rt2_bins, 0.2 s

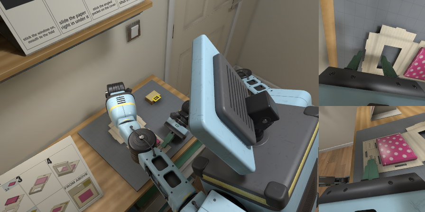R 410 -10 29, 9 86 -51, 100 -10 0, 0. L 660 15 42, 3 -1 -100, -99 10 -3, 55. Base. Camera 90 478 990, 38 -52 -76, -79 -61 3

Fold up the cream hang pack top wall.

0 128 128 128 128 128 128 255 129 128 122 129 129 128 128 128 128 128
